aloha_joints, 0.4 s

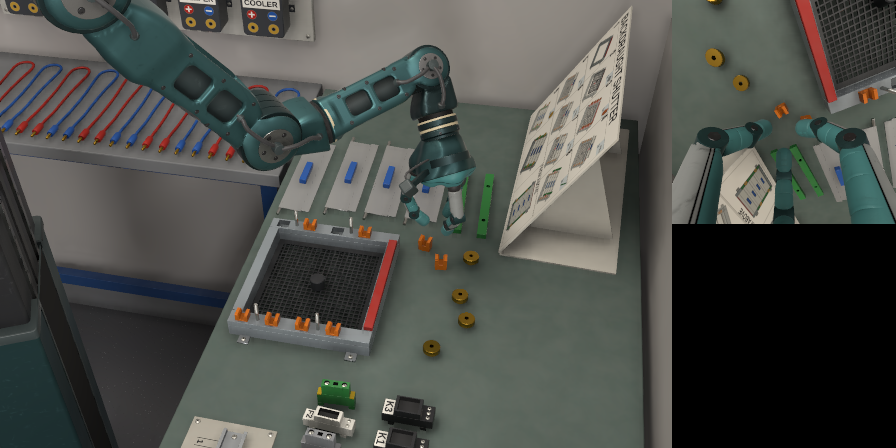R joints -16 29 70 -41 -101 -90, 531 58 109, 1 0 -100, -16 99 0, 31, tips 0 -24 152, 20 12 153, -21 12 153. Torso joints 829. Base. Camera 166 -939 1022, 15 74 -66, 97 -23 -4
[-0.284, 0.505, 1.225, -0.713, -1.770, -1.578, 0.21, 0.000, -0.024, 0.152, 0.020, 0.012, 0.153, -0.021, 0.012, 0.153, 0.829, 0.000, 0.000, 0.000]

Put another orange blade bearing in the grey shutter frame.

[-0.289, 0.490, 1.105, -0.700, -1.669, -1.485, 0.21, 0.000, -0.025, 0.153, 0.021, 0.012, 0.153, -0.021, 0.012, 0.153, 0.829, 0.000, 0.000, 0.000]
